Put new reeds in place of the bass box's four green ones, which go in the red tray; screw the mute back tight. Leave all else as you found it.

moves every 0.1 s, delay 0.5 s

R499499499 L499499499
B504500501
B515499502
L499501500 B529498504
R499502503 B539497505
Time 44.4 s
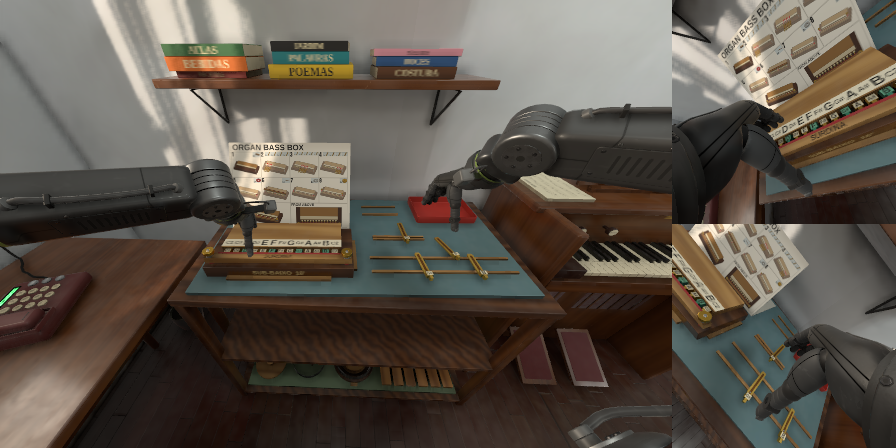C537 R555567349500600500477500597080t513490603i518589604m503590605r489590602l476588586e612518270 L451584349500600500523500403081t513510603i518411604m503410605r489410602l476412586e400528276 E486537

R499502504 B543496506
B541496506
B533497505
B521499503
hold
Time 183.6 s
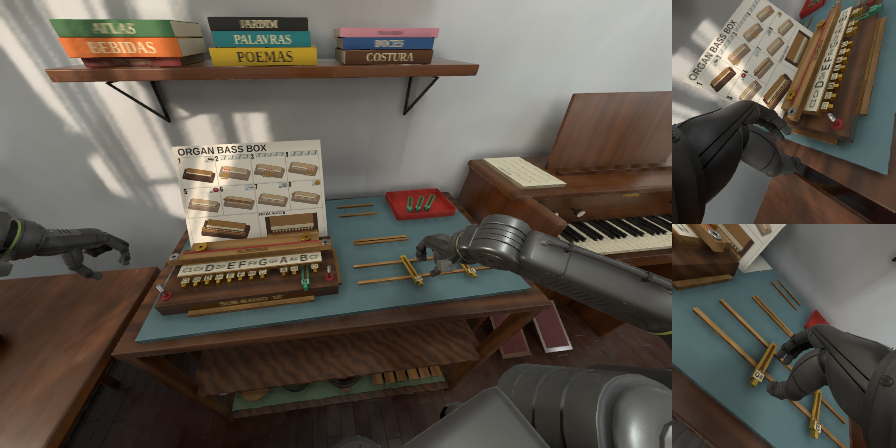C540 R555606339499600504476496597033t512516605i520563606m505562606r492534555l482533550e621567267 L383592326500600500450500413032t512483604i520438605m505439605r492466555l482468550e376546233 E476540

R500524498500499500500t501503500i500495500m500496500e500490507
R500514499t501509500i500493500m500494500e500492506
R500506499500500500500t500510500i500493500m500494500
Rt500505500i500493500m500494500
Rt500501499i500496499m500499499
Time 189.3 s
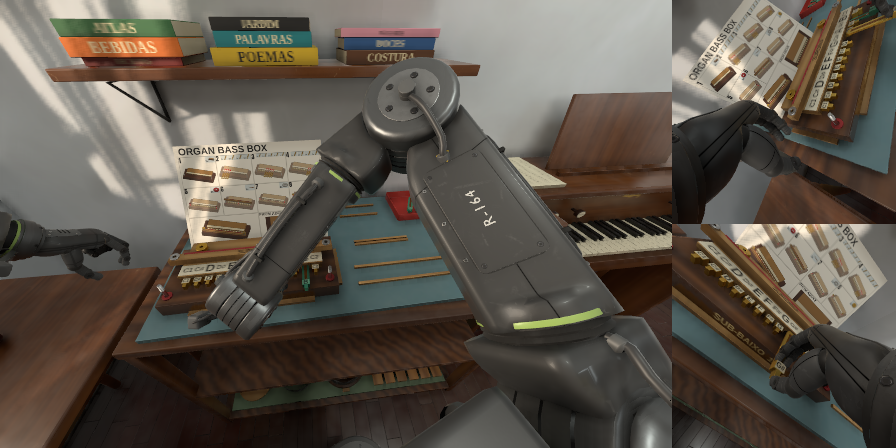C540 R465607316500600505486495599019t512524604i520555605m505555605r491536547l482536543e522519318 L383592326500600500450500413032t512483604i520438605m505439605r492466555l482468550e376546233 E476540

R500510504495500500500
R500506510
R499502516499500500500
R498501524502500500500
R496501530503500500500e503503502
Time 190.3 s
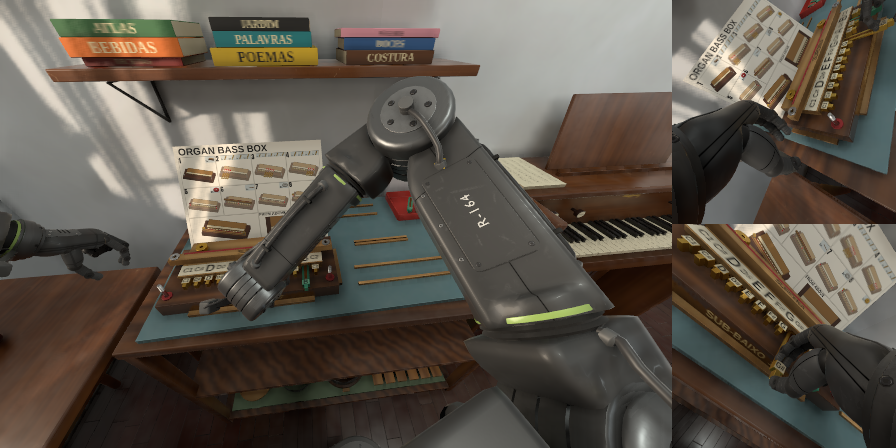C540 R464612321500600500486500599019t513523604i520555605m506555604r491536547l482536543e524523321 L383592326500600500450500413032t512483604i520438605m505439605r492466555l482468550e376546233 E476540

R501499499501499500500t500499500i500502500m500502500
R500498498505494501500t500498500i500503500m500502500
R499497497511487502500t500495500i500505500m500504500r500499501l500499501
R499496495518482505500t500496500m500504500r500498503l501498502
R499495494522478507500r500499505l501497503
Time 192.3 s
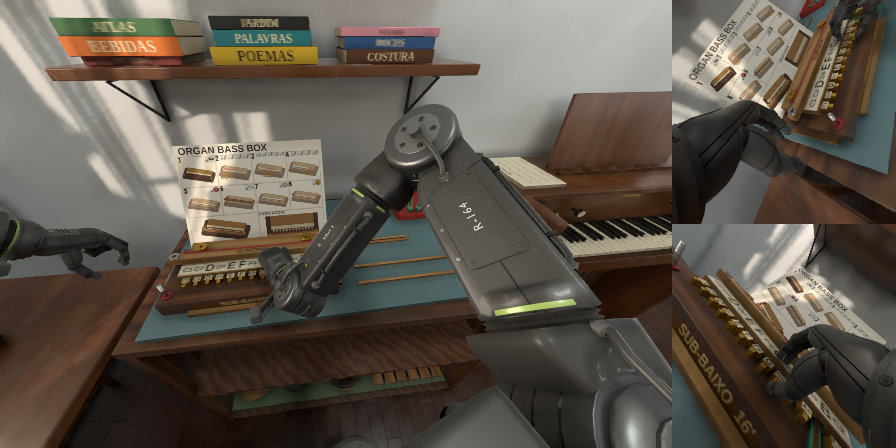C540 R459610338475588540451453574032t513516604i520562605m506562605r491534555l482533549e532531327 L383592326500600500450500413032t512483604i520438605m505439605r492466555l482468550e376546233 E476540

R509482487491507495500
R514477488486511493500e509471490
R527477489482517492500
R539481491480522492500
R544487493480522493500
R541490495482520494500e529486494
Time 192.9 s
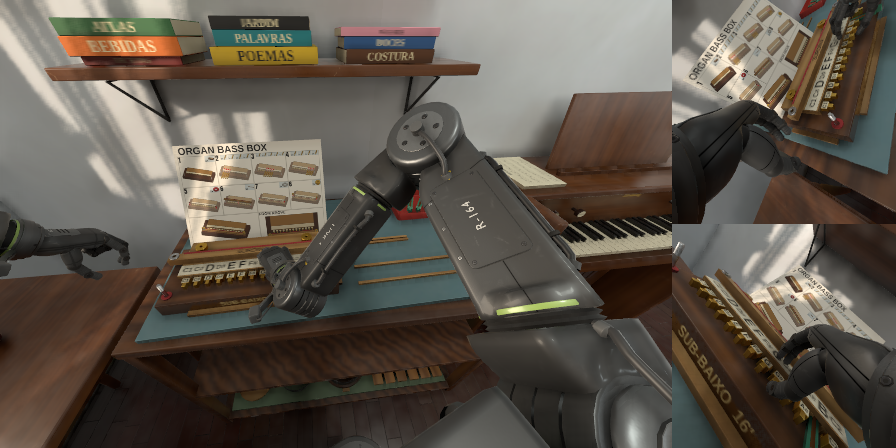C540 R460609337476589538452454575033t513516604i520562605m506562605r491534555l482533550e533530326 L383592326500600500450500413032t512483604i520438605m505439605r492466555l482468550e376546233 E476540

R533493496486515495500
R523495497491511496500
R513497498495507498500
hold
R503499500499501499500
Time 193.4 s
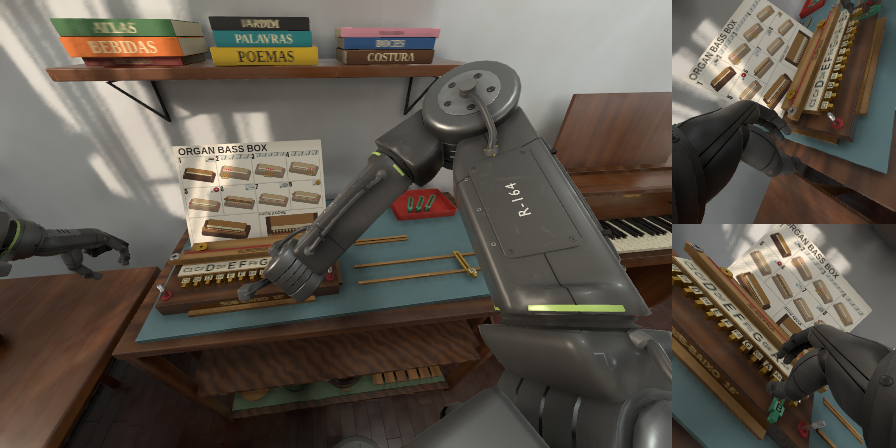C540 R471601332491597521468477592032t513516604i520562605m506562605r491534555l482533550e542519323 L383592326500600500450500413032t512483604i520438605m505439605r492466555l482468550e376546233 E476540

hold
hold
R501500499
hold
hold
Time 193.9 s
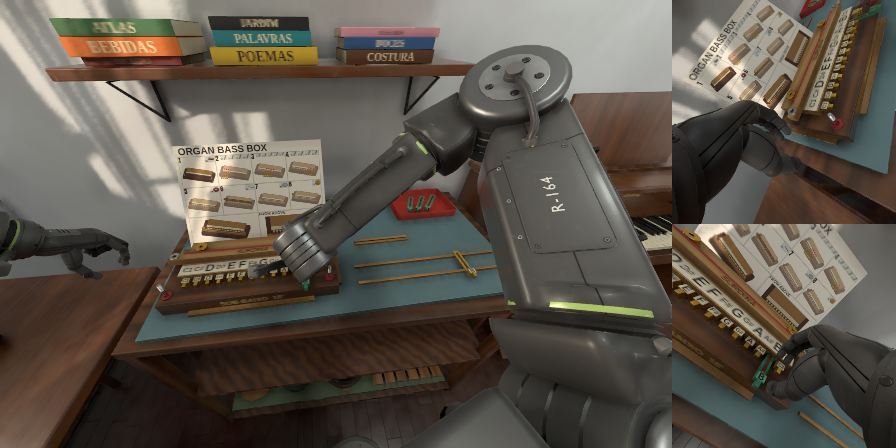C540 R482599331499600505486495599032t513516604i520562605m506562605r491534555l482533550e549516321 L383592326500600500450500413032t512483604i520438605m505439605r492466555l482468550e376546233 E476540

hold
R501508499
R501518499
R500527499
R500530499e486517509
R500527499
R501522499t500503500i500498500m499498500
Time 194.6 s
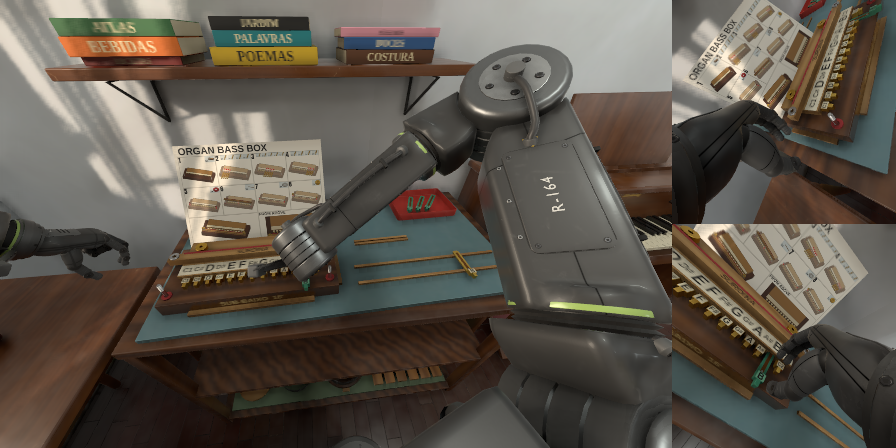C540 R482599331500600505485495599032t513516604i520562605m506562605r491534555l482533550e549516321 L383592326500600500450500413032t512483604i520438605m505439605r492466555l482468550e376546233 E476540

R501513499t500508500i500492500m499492500
R502506499t500502500i500498500m500499500
Rt501507499i499497500m500497500r500500499
Rt501513496i499493498m500495498r500500497l500500498
Rt501517495i499490498m500492497
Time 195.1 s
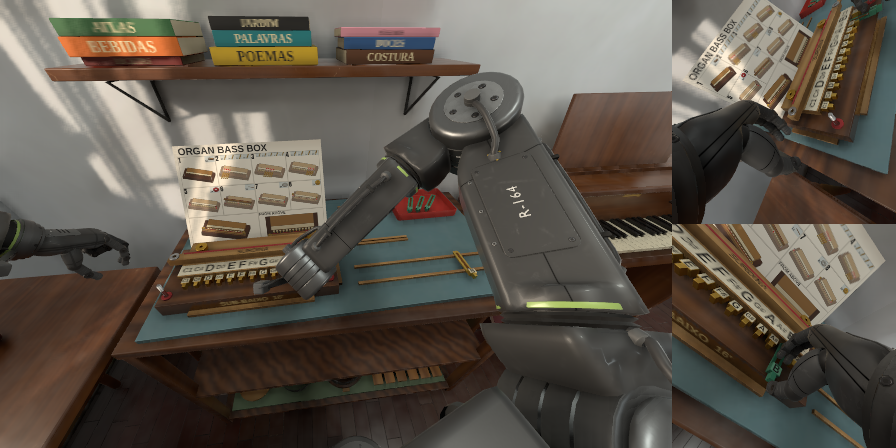C540 R482610330500600505485496599032t513516604i520562605m506562605r491534555l482533550e544522324 L383592326500600500450500413032t512483604i520438605m505439605r492466555l482468550e376546233 E476540

Ri499490498l501500498
Rm500492498r500500498l501500498
R502502498t501515496r500500498
R503501490r500500498l500500498
R504500481r500500498l500500498e493498499
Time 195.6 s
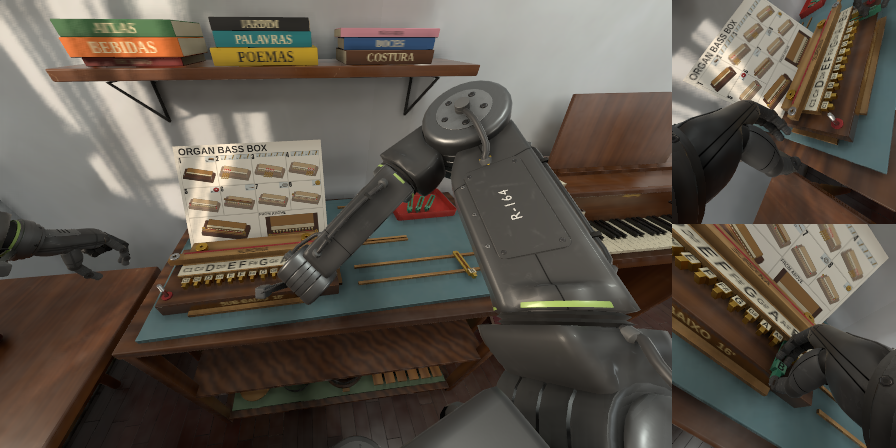C540 R482612331499600505486495599022t513524604i520559605m505557605r491534554l482533549e543525326 L383592326500600500450500413032t512483604i520438605m505439605r492466555l482468550e376546233 E476540

R505500473e486492495
R505499471m499492497r500501498l500501498e481485491
R505493476500500500500e482478487
R504485484501500500500e489472484
R504472495502498501500r500501498l500501499e504470482
R505464505504497501500e519470483
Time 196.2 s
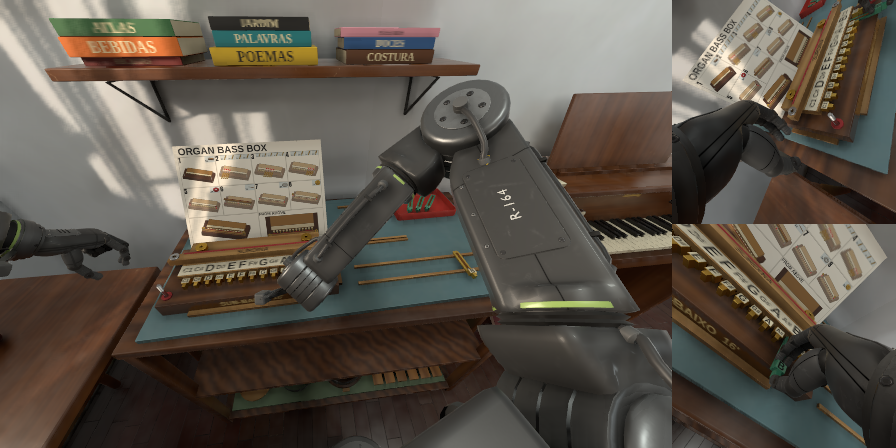C540 R482612327499600505485495599019t513525604i520557605m506557605r492534550l482533545e542524325 L383592326500600500450500413032t512483604i520438605m505439605r492466555l482468550e376546233 E476540

R507465517504499501500
R512473527503502500500
R521484538502504500500
R532493547501504500500e552510504
R543498557501504500500e567526507
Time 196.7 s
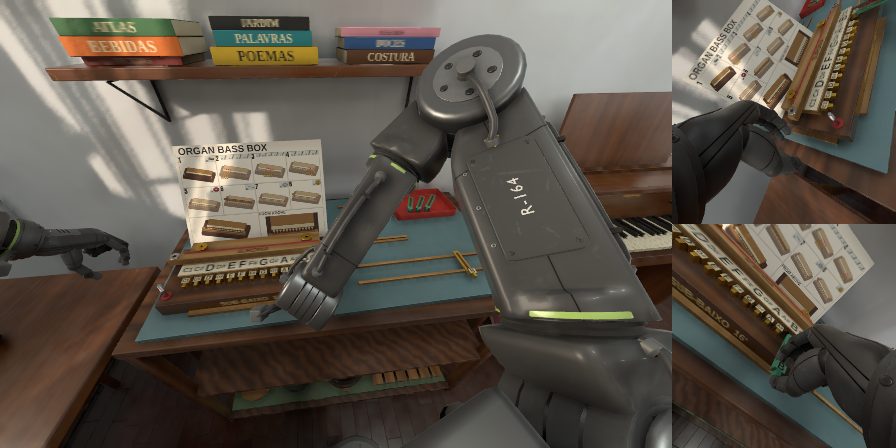C540 R484606319499600507484493598019t513525604i520557605m505556605r492535548l482534543e537514320 L383592326500600500450500413032t512483604i520438605m505439605r492466555l482468550e376546233 E476540

R550501563500504500500e578543507
R554503566500505500500e579557503
R556505567500505500500e571562497
R557506567500505500500e558560492
R557507567500505499500e545554490
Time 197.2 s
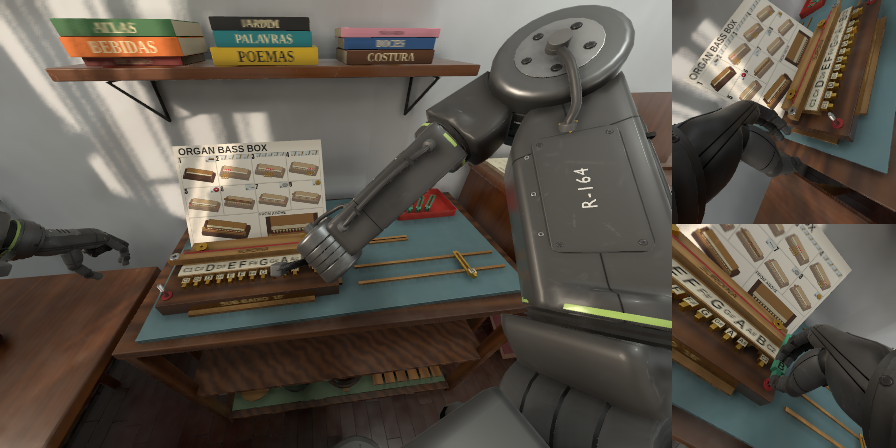C540 R492597335498599510487490599019t513525604i520557605m505556605r492536547l482535543e553510317 L383592326500600500450500413032t512483604i520438605m505439605r492466555l482468550e376546233 E476540

R558508566499505499500e530541491
R558508566499505499500
R557508566500505500500
R556507566500504500500
R556507566500504500500
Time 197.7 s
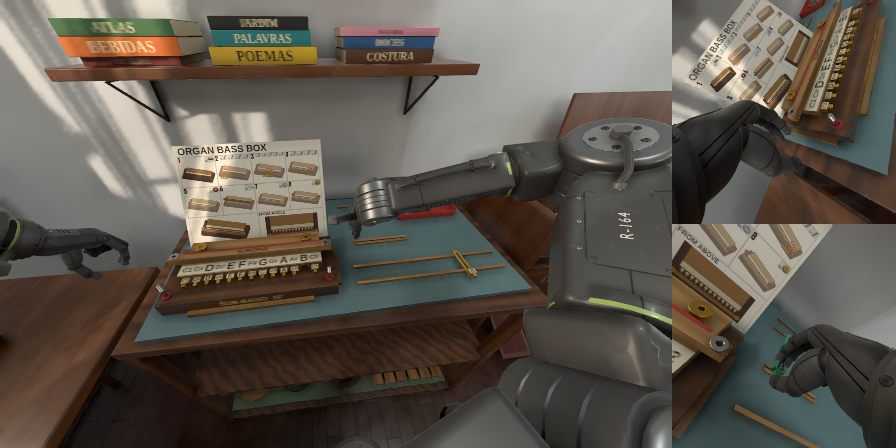C540 R515599364499600508494492599019t513525604i520557605m505556605r492536547l482535543e585532317 L383592326500600500450500413032t512483604i520438605m505439605r492466555l482468550e376546233 E476540

R555507564500504500500
R550508559500505500500
R542510550
R528515534
R515518518
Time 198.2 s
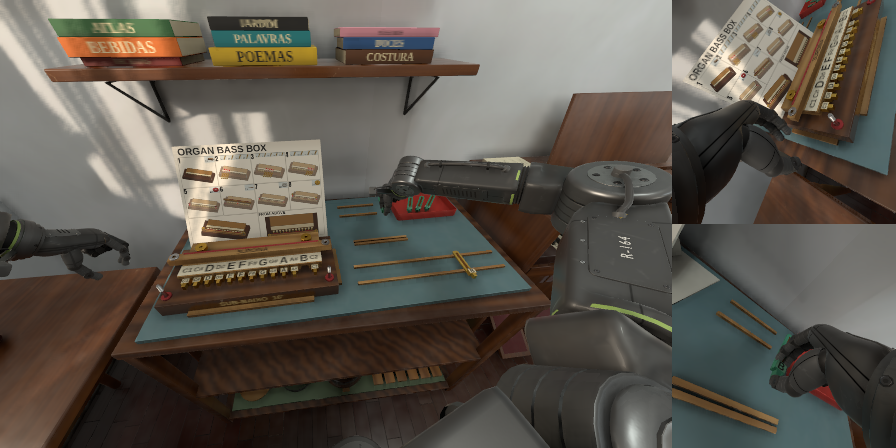C540 R541603394500600505500495600019t513525604i520557605m505556605r492536547l482535543e593544314 L383592326500600500450500413032t512483604i520438605m505439605r492466555l482468550e376546233 E476540

R505513506502501499500
R500506501
R498501499501501500500
hold
hold
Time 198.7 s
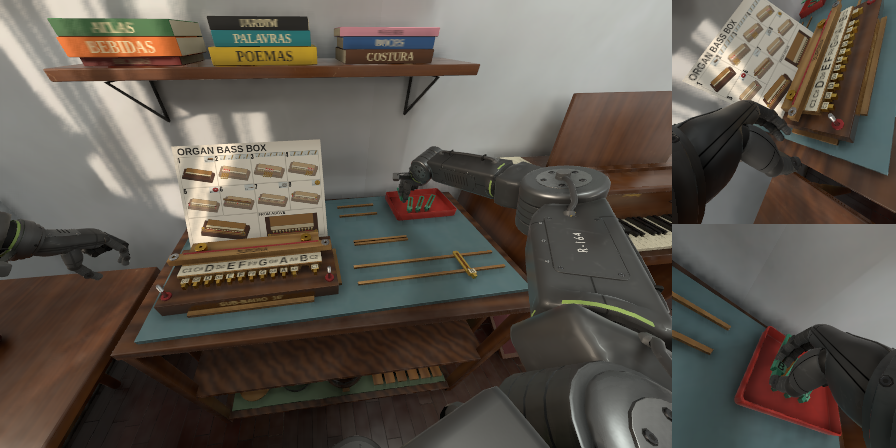C540 R560609416500600504505497600019t513525604i520557605m505556605r492536547l482535543e585549321 L383592326500600500450500413032t512483604i520438605m505439605r492466555l482468550e376546233 E476540

R500499499
hold
hold
hold
hold
hold
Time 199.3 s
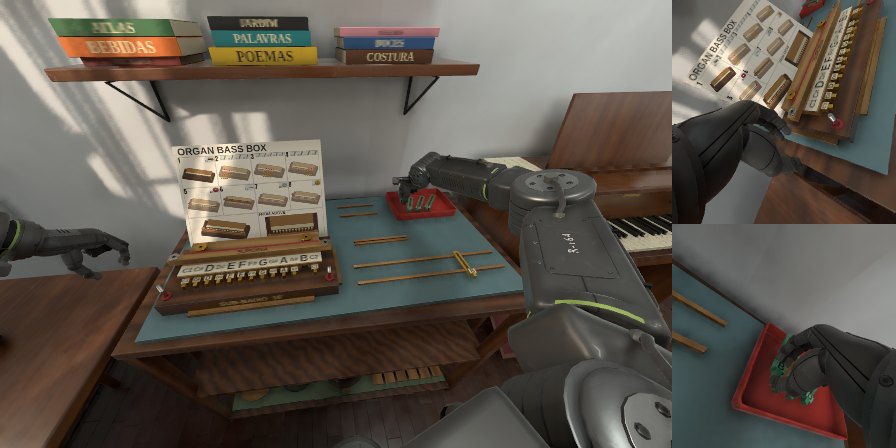C540 R561611417500600505506495600019t513525604i520557605m505556605r492536547l482535543e583551322 L383592326500600500450500413032t512483604i520438605m505439605r492466555l482468550e376546233 E476540

R498498498
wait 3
R500499498
hold
R500500498
R500505498
R501512498500499500500
R501518498
R501520499500499500500
R501519498
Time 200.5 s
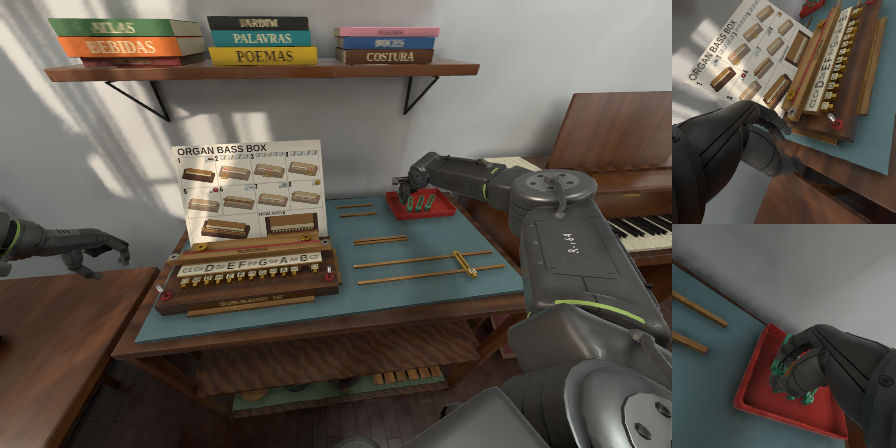C540 R560611417500600505506495600019t513525604i520557605m505556605r492536547l482535543e583551322 L383592326500600500450500413032t512483604i520438605m505439605r492466555l482468550e376546233 E476540

R501515498t500511497i500495499m500494498
R501509498t500504499i500498500m500498499
Rt500499500i500501500m500501500
Rt500499500m500501500
Rt500498500i500502500m500502500
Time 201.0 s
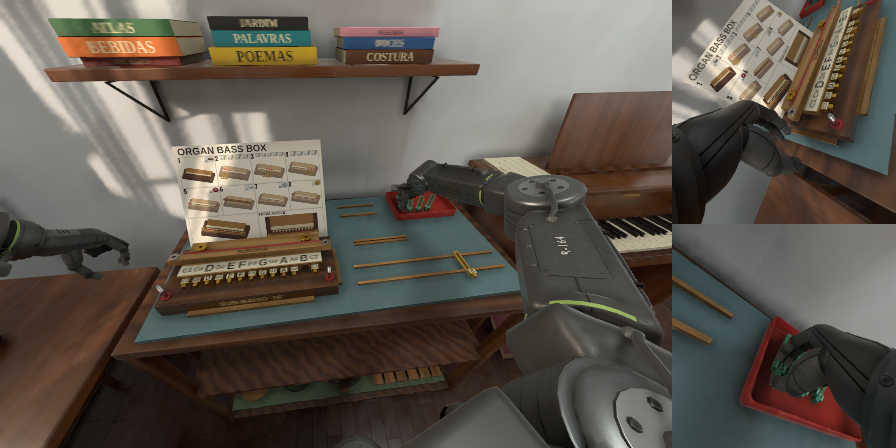C540 R560618417500600504505496600019t513525604i520557605m505556605r492536547l482535543e582554322 L383592326500600500450500413032t512483604i520438605m505439605r492466555l482468550e376546233 E476540

R500500499t500498500i500503500m500502500
Rt500496500i500505500m500504500
Rt500497500i500505500m500504500
Ri500504500m500504500
R500498499i500503500
R500489499
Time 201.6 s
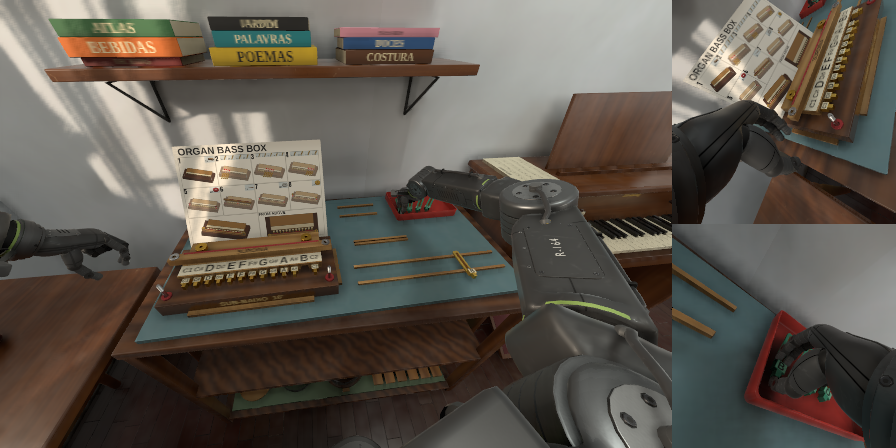C540 R561621417500600505505495600023t513522604i520558605m505558605r492536547l482535543e582556323 L383592326500600500450500413032t512483604i520438605m505439605r492466555l482468550e376546233 E476540

R501478497i500501500e502488499
R503464491t500498500i500498500m500499500r500498502l501498502
R508457480499499500500r500499505l500499504
R518466459499497500500r500499504
R528482440499495500500l500500502
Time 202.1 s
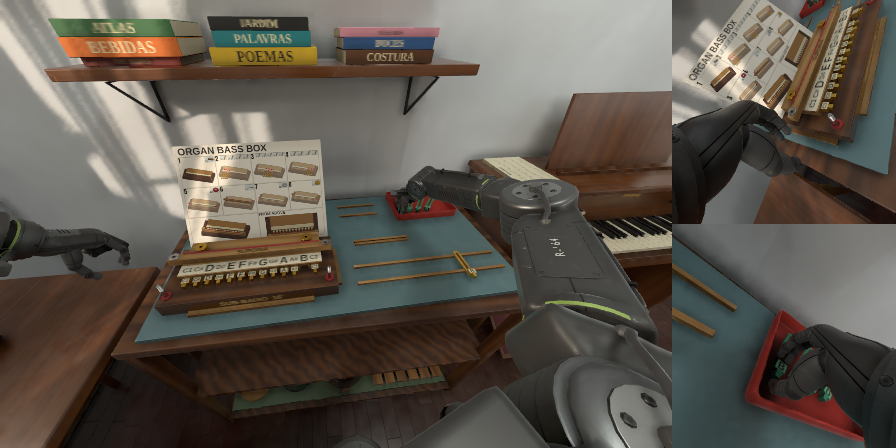C540 R561621417500600505505495600031t513519604i520563605m505563605r492536547l482535543e582556323 L383592326500600500450500413032t512483604i520438605m505439605r492466555l482468550e376546233 E476540

R534493427500494500500t500499500r500500502l500500503
R535497423500494500500
R534498422499494500500r500500502
R534498422499494500500r500500502l500500501
R534498422499494500500e530534420
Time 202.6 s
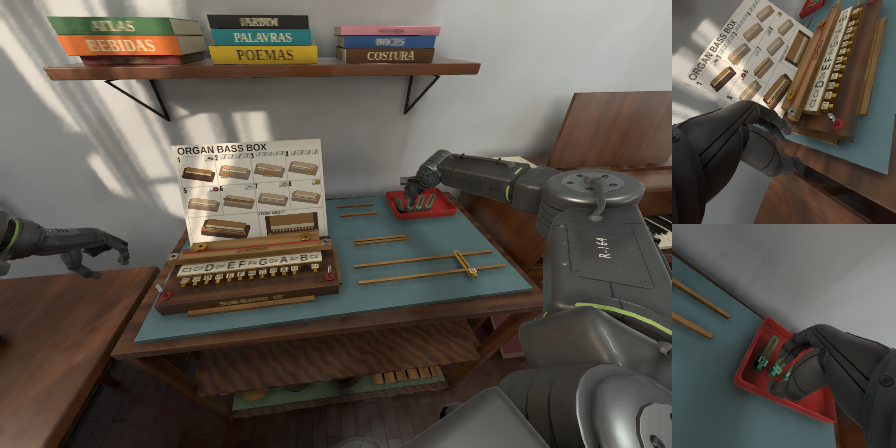C540 R565607408500600504503496600032t512517604i520562605m505562605r492534551l482534546e591548317 L383591326500600500450500413032t512483604i520438605m505439605r492466555l482468550e376546233 E476540

R534498423499494500500r500500502e520534419
R530499430499494500500l501499501e510531426
R526499440498495500500e503524437
R520499455498496500500
R515499468
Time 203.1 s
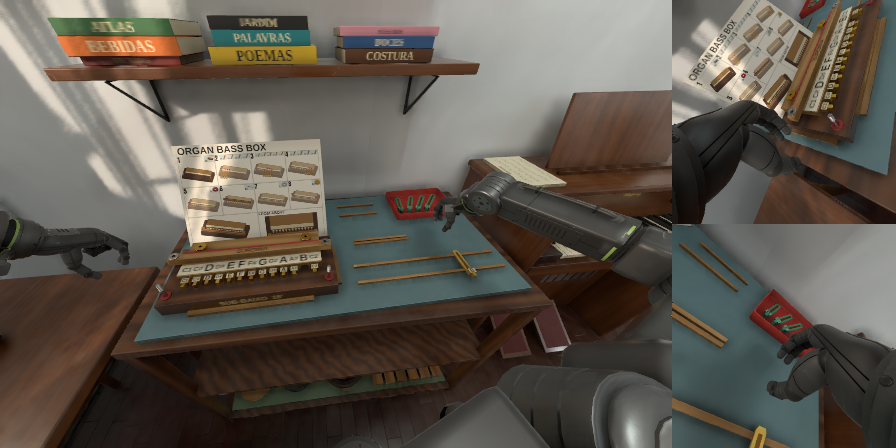C540 R578606378500600505495495600033t512517604i520562605m505562605r492534554l482533549e616558286 L383591326500600500450500413032t512483604i520438605m505439605r492466555l482468550e375546233 E476540

R508500482
hold
hold
R501499499
hold
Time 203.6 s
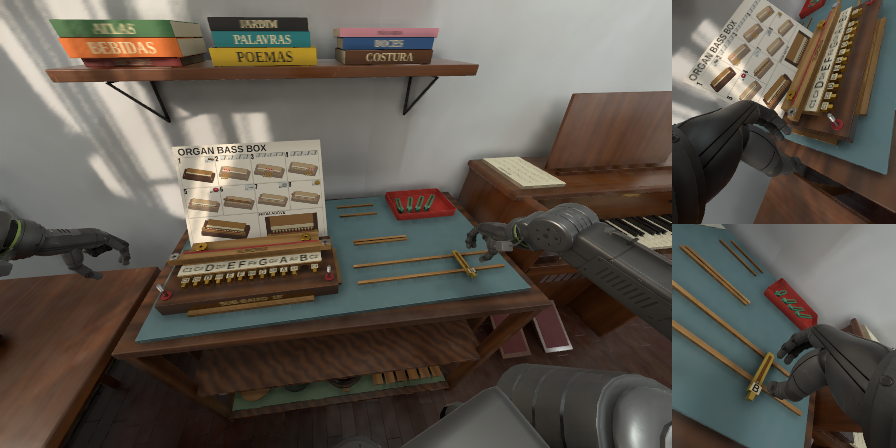C540 R591606348500600505487495599033t512517604i520562605m505562605r492534556l482532550e621571255 L383592326500600500450500413032t512483604i520438605m505439605r492466555l482468550e375546234 E476540

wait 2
R500509499
R499519499501499500500
R499529499e499504497
R499532499e498506499
R499530499e499505499
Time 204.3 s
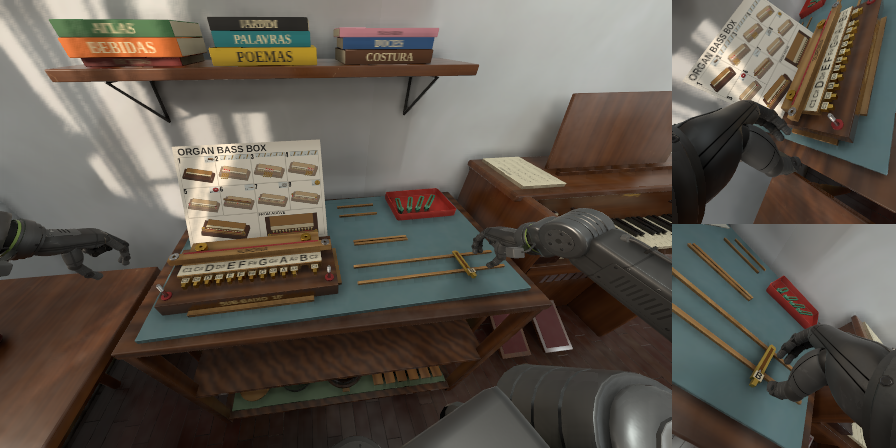C540 R593606345500600504486496599033t512517604i520562605m505562605r492534556l482532550e620572250 L383592326500600500450500413032t512483604i520438605m505439605r492466555l482468550e375546234 E476540

R499524499t500502500i500498500m500498500e499504501
R500514498t500508500i500493500m500493500
Rt500504501i500496501m500497501
R500502498t501505499i500498500m500499500r500500499l500501499
R500502499499500500500t501511497i499494498m500496498r500500497l500500498
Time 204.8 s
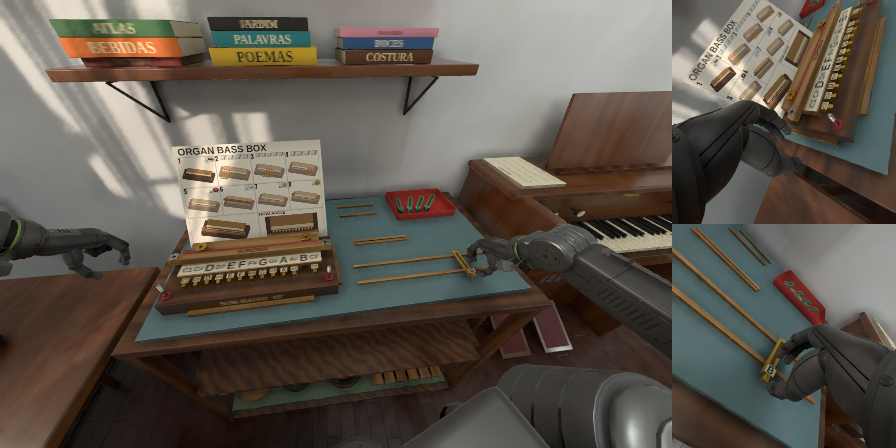C540 R592614345500600504486496599033t512517604i520562605m505562605r492534556l482532550e620573249 L383592326500600500450500413032t512483604i520438605m505439605r492466555l482468550e375546234 E476540

Rt502518494i499489497m500491497
Rl501500498
Ri499493499r500500498l501501498
Rr500500498
R500495499r500500498l500500498
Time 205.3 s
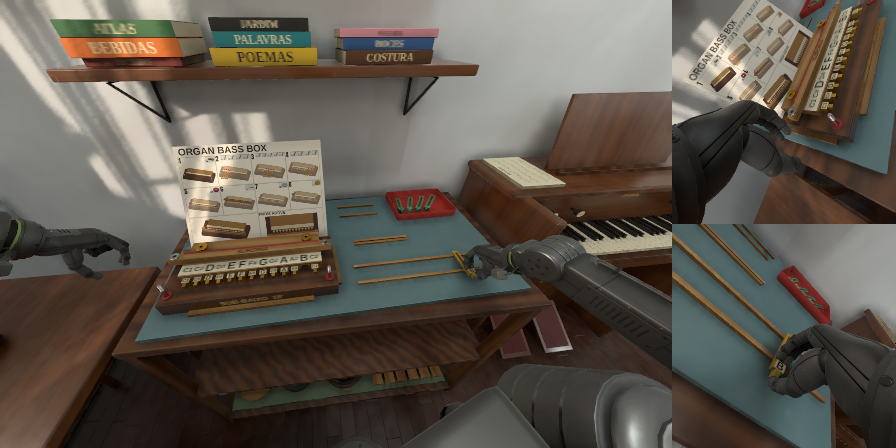C540 R592620345500600505486495599024t512522605i520560606m505558605r492534556l482533550e620574249 L383592326500600500450500413032t512483604i520438605m505439605r492466555l482468550e376546234 E476540

R501488499r500500498l500500498
R501477499
R500471499r500500498l500500498e501497501
R499472499e501498501
R499478499e500500503
R500486499t501515496r500501499l500501499e500500502
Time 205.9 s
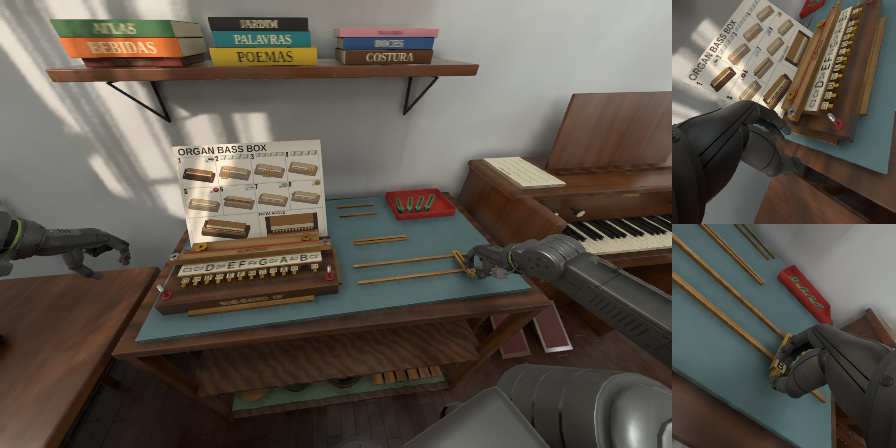C540 R592620345500600504486496599019t513524604i519556605m506556605r492534551l483533546e620574249 L383592326500600500450500413032t512483604i520438605m505439605r492466555l482468550e376546234 E476540

Re500499501
hold
Rm499492497r499501499l500501500
hold
hold
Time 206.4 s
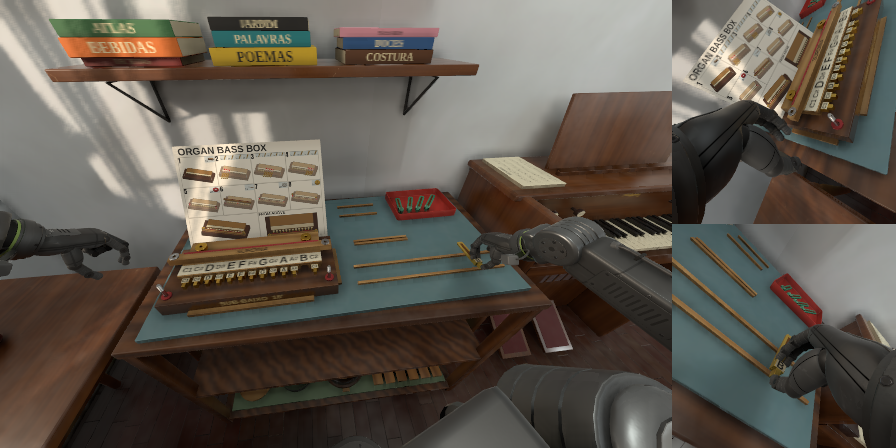C540 R592609345500600504486496599019t513525603i519557605m506556605r492534549l482533544e620573249 L383592326500600500450500413032t512483604i520438605m505439605r492466555l482468550e375546234 E476540

hold
hold
R491497501
R479496503501498501500
R463493507501496501500
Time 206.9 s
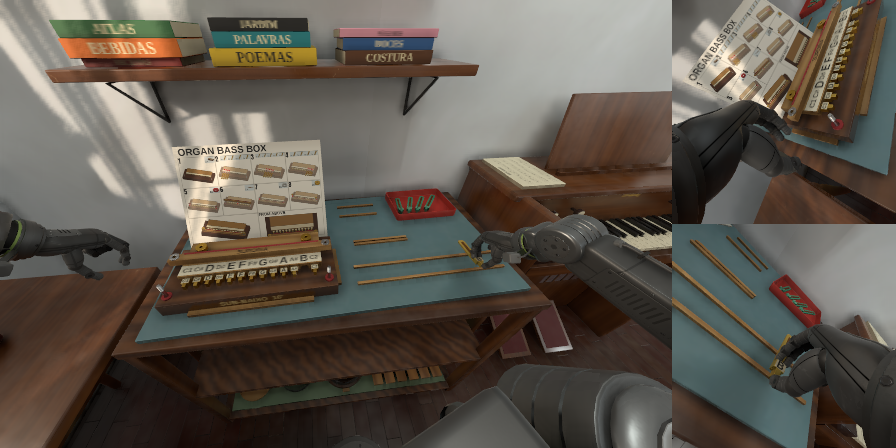C540 R592609345500600504486496599019t513525604i519557605m505556605r491535547l482535543e620573249 L383592326500600500450500413032t512483604i520438605m505439605r492466555l482468550e375546234 E476540

R450491510501495501500e502493532
R436488513502494500500e500489546
R427486514502492500500e497483556
R421485515502491501500e491475566
R420485515502492501500
R419486512502493501500
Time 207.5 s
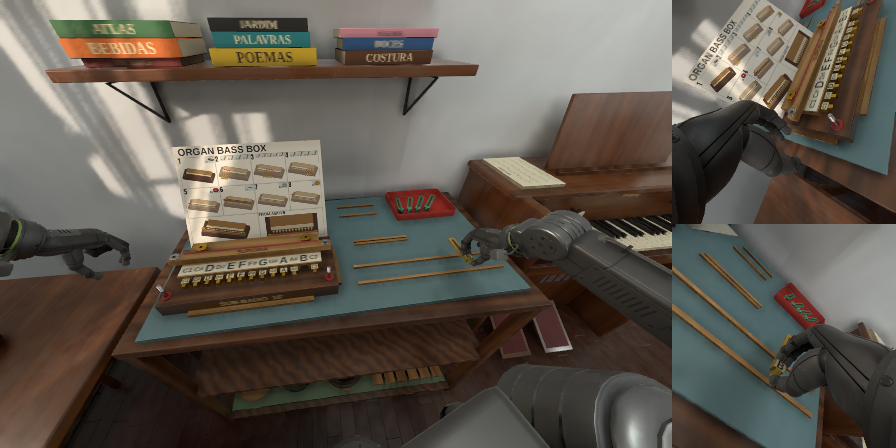C540 R584607347499600505483495598019t513525604i519557605m505556605r491535547l482535543e621572253 L383592326500600500450500413032t512483604i520438605m505439605r492466555l482468550e375546234 E476540

R418487507502493501500
R417490497502495501500
R418492488502497501500e450464565
R420494478502500502500t500514495i500493498r500501499e442465560
R423496469502502501500e434468556
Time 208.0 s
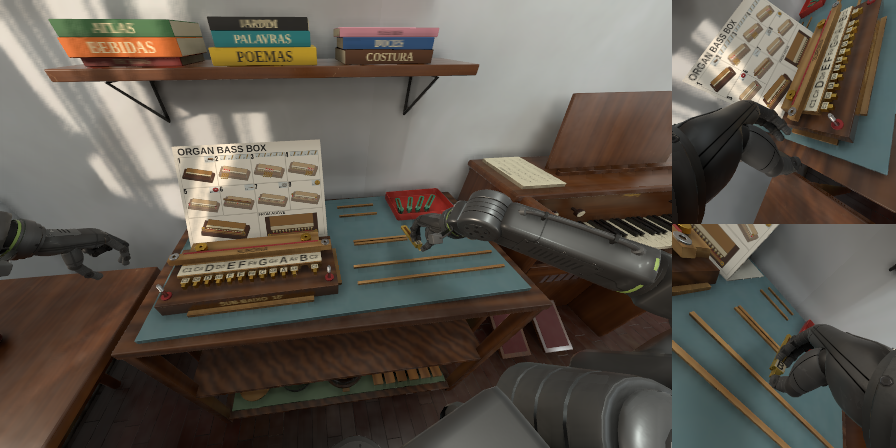C540 R554602353499600507473493596019t513525604i519557605m505556605r491535547l482535543e618563278 L383592326500600500450500413032t512483604i520438605m505439605r492466555l482468550e375546233 E476540

R429498457501505501500e426469549
R435499448500507501500e415461540
R445500441499510501500e407451526
R454501440499511501500e401443510
R467508449498510500500e411451498
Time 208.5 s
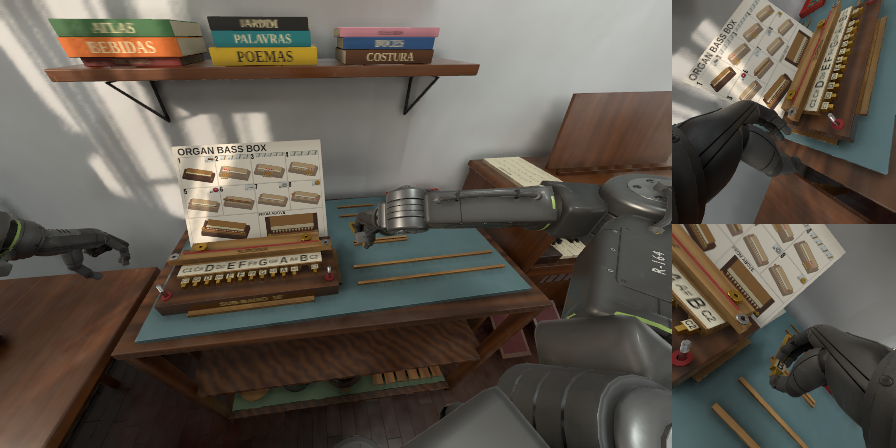C540 R514598351498600509468490594019t512525604i520557605m505556605r491536547l482535543e600546308 L383592326500600500450500413032t512483604i520438605m505439605r492466555l482468550e376546233 E476540

R478516462497508499500e428466492
R488521478496504499500e450483492
R495522489496502500500e469492495
R499514496e484497497
R501507499
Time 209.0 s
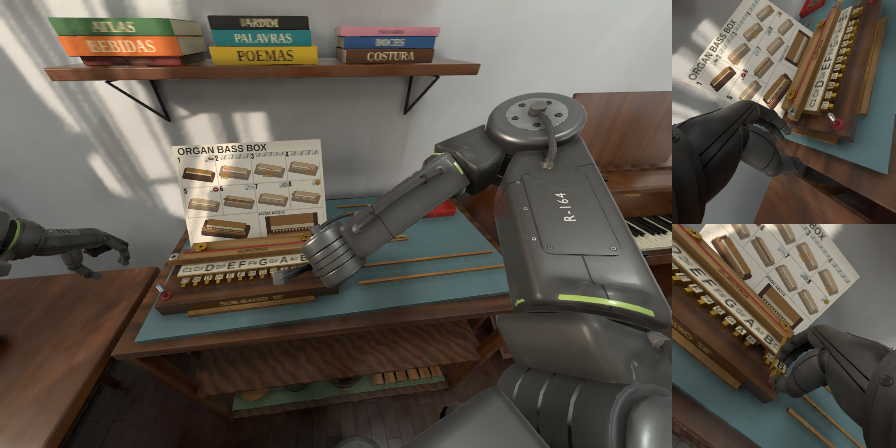C540 R488598327498600509480490598019t512525604i520556605m505556605r491536547l482535543e563527325 L383592326500600500450500413032t512483604i520438605m505439605r492466555l482468550e376546233 E476540

R501501499
hold
hold
hold
hold
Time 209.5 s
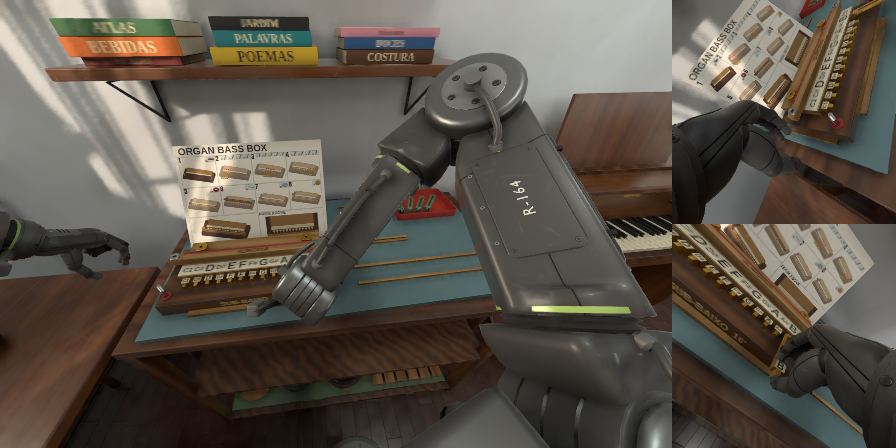C540 R483606320499600505486495599019t512525604i520556605m505556605r491536547l482535543e540518322 L383592326500600500450500413032t512483604i520438605m505439605r492466555l482468550e376546233 E476540

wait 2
R502499500
R503500501
hold
Rt502515496
R501499499
hold
R501500499
R500505501498500499500
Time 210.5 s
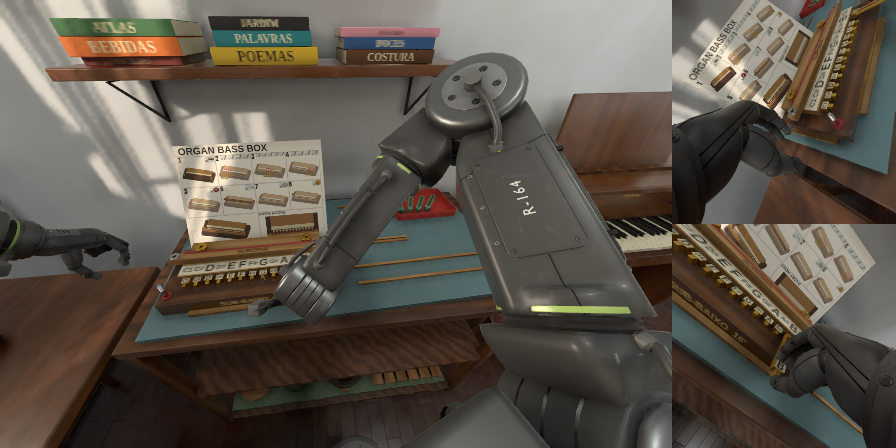C540 R483607320499600505485495599019t512525604i520556605m505556605r491536547l482535543e540518322 L383592326500600500450500413032t512483604i520438605m505439605r492466555l482468550e376546233 E476540

R500510502497500499500
R500511503495500499500
R500510505495500499500
R499506510
R498502515500500500500
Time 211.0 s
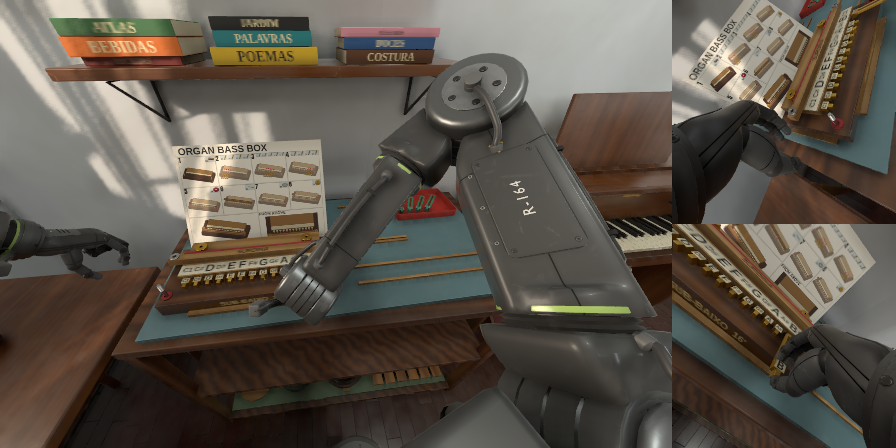C540 R484607320499600505485495599019t512525604i520556605m505556605r491536547l482535543e540518322 L383592326500600500450500413032t512483604i520438605m505439605r492466555l482468550e376546233 E476540

R498501521502500501500
R498501525503500501500e503502501
R498502525
R498501521503500500500t501512496i499495499m500494497
R499500513t500504499i500498500m500498499
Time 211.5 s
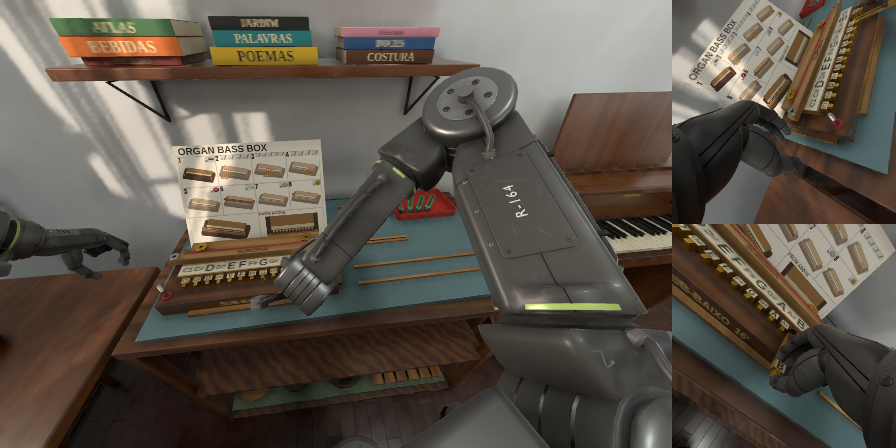C540 R483611323501600498486502599019t512524604i520556605m505556605r491536547l482535543e541521324 L383592326500600500450500413032t512483604i520438605m505439605r492466555l482468550e376546233 E476540

Rt500499500i500501500m500501500
Rt500499500i500502500m500501500
R500499499501499501500t500499500i500502500m500502500
R500498498505494502500t500498500i500503500m500503500
R499497497511488503500t500496500i500503500m500504500
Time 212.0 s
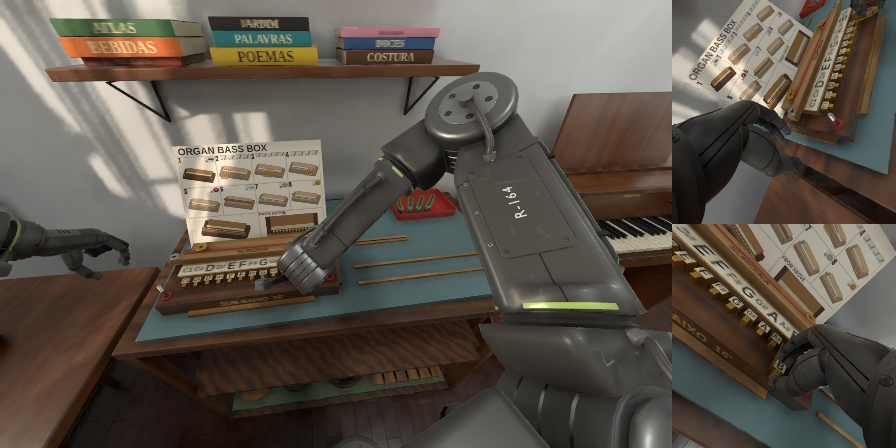C540 R482612333501600502485498599019t513524604i520556605m505556604r491536547l482535543e543522324 L383592326500600500450500413032t512483604i520438605m505439605r492466555l482468550e376546233 E476540

R499496496517482505500t500496500i500502500m500502500r500500501l500500501
R499496495522478507500t500496500i500501500m500502500r500499504l500498502
R500496495523477509500i500501500m500501501r500497504l500499502e504510504
R500497495521479510500r500499504l501499504e510518507
R499498500516484509500r500501503l500500503e515521508
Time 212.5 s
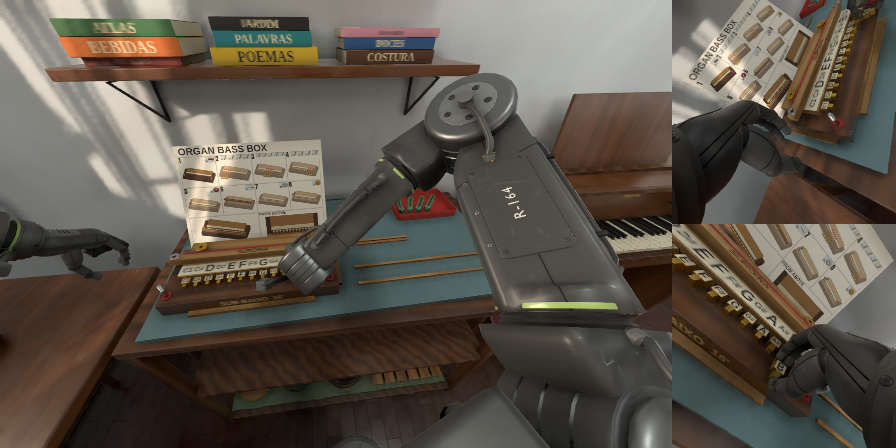C540 R481612334499600506482494598025t512521604i520560605m505559604r491536547l482535543e543523325 L383592326500600500450500413032t512483604i520438605m505439605r492466555l482468550e376546233 E476540

R499500506511489507500r500500503l500500503
R499501514506494504500r500500502e522518506
R499501517e522517504
R499500517r500500501l501500501e520515503
R500500513e515511502
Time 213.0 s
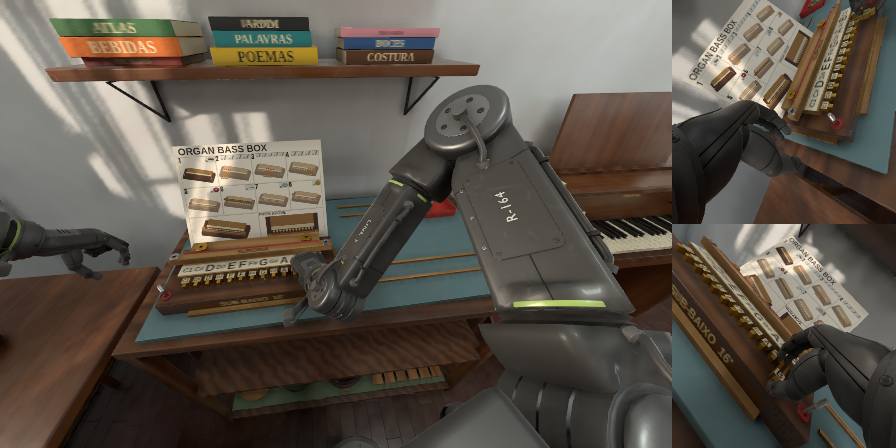C540 R480610333484593532457464583032t512517604i520562605m505562605r491534551l482534546e545526326 L383592326500600500450500413032t512483604i520438605m505439605r492466555l482468550e376546233 E476540

R500500508r500499501e512509502
R500500505l500499501e507508501
Re505506501
hold
hold
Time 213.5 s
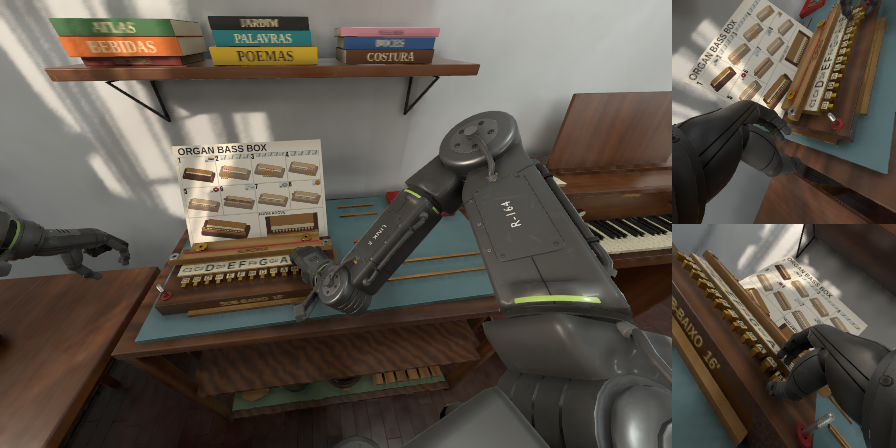C540 R479610339475589539451454574033t513516604i520562605m505562605r491535554l482534549e553533328 L383592326500600500450500413032t512483604i520438605m505439605r492466555l482468550e376546233 E476540

hold
R502494494499501500500e505502500 L504500503500496500500m500499500
R504489489497503498500e507501499 L508501508500491500500
R506480488492507495500 L514503515500484500500
R508475490486512493500 L519504521500479500500
